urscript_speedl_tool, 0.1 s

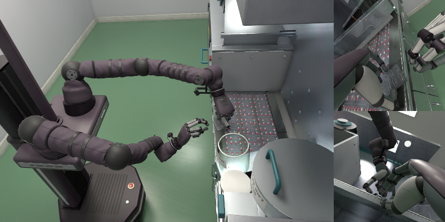R 111 871 769, 97 0 24, 0 -100 0, 20, tips 15 24 139, 24 59 140, 6 60 140, -9 32 70, -22 32 62. L 190 872 784, 12 99 3, -28 0 96, 29, tips 15 -15 123, 13 -80 127, 7 -38 65, -9 -37 57, -23 -35 52. Camera 1822, -6 70 71, 100 9 0

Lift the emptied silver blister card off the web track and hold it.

speedl(in_tool([-0.007, 0.002, -0.009, 0.00, 0.00, 0.00]), a=5) # right
rq_move(210) # right
set_thumb([0.000, 0.000, 0.000]) # right
set_index([0.000, 0.000, 0.000]) # right
set_middle([0.000, 0.000, 0.000]) # right
set_ring([0.000, 0.000, 0.000]) # right
set_little([0.000, 0.000, 0.000]) # right
speedl(in_tool([0.020, -0.008, 0.003, 0.00, 0.00, 0.00]), a=5) # left
rq_move(223) # left
set_thumb([0.001, 0.016, 0.001]) # left
set_index([0.000, 0.000, 0.000]) # left
set_middle([0.000, 0.010, 0.021]) # left
set_ring([0.000, 0.010, 0.021]) # left
set_little([0.000, 0.000, 0.000]) # left
